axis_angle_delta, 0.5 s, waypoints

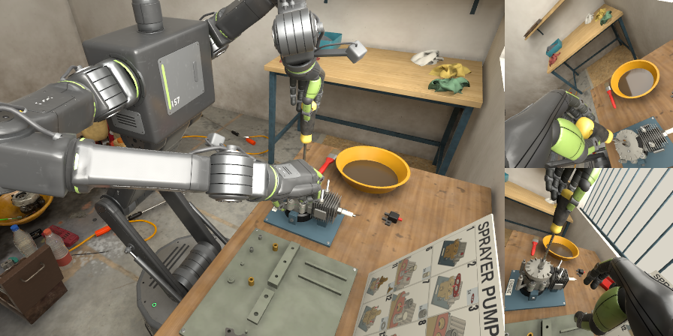R 479 -172 1043, 3 35 -94, 54 78 31, 46, tips 15 16 124, 23 77 125, 6 77 125, -10 40 66, -22 39 59. L 440 2 1142, -1 1 -100, 8 -100 -1, 23, tips 15 -28 124, 22 -67 125, 3 -65 126, -13 -60 121, -27 -62 109. Base. Camera 627 -635 1476, -37 71 -60, 89 45 -2

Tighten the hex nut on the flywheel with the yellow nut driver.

right position: 0.0 0.0 0.0; gripper: 4.6; index: 0.1 0.0 0.1; ring: 0.0 0.0 -0.1; little: 0.0 0.0 0.0
left position: -0.1 0.0 -0.1; rotation: 0.00 0.00 -1.00 51.2; gripper: 0.8; thumb: 0.4 -3.8 -1.8; index: -0.2 2.3 -0.8; middle: 0.2 1.5 -0.6; ring: 0.0 0.0 0.0; little: 0.0 0.0 0.0
base: 0.0 0.0 0.0
